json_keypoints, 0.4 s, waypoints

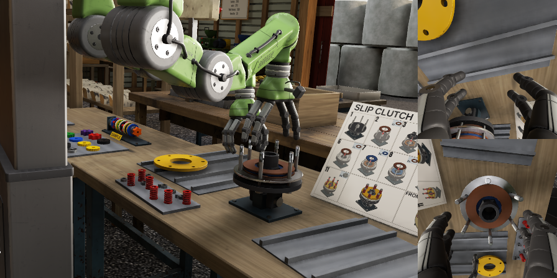R 451 -44 1013, 0 2 -100, -99 -12 0, 126, tips 19 -73 147, 18 72 147, -18 71 148, -18 -73 147. L 533 177 921, -2 -18 -98, 99 -12 0, 86, tips 18 54 147, 18 -48 147, -18 -48 147, -18 47 147. Base. Camera -261 -940 1250, 50 84 -22, 87 -50 6
{"right": {"points": [450.9, -46.9, 1132.5, 523.6, -36.0, 1012.8, 378.4, -52.9, 1012.3], "thumb": [18.8, -72.8, 147.3], "index": [18.4, 72.4, 147.0], "middle": [-18.4, 71.3, 147.5], "ring": [-18.4, -72.7, 146.9]}, "left": {"points": [535.4, 198.8, 1038.8, 585.2, 170.2, 920.9, 480.3, 183.4, 920.8], "thumb": [18.2, 54.2, 146.8], "index": [18.4, -47.6, 146.9], "middle": [-18.4, -47.9, 147.0], "ring": [-18.4, 47.4, 146.8]}, "base": [0.0, 0.0, 0.000]}

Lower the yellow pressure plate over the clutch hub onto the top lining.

{"right": {"points": [500.3, -16.8, 1143.3, 574.3, -4.3, 1024.5, 428.6, 7.0, 1024.8], "thumb": [18.8, -72.9, 147.1], "index": [18.4, 73.1, 147.1], "middle": [-18.4, 73.6, 146.6], "ring": [-18.4, -73.7, 147.0]}, "left": {"points": [535.9, 199.3, 1037.6, 571.5, 171.7, 919.9, 495.3, 181.5, 919.6], "thumb": [18.2, 39.9, 146.8], "index": [18.4, -32.8, 146.9], "middle": [-18.4, -33.1, 147.0], "ring": [-18.4, 32.2, 146.8]}, "base": [-0.1, -0.2, 0.000]}
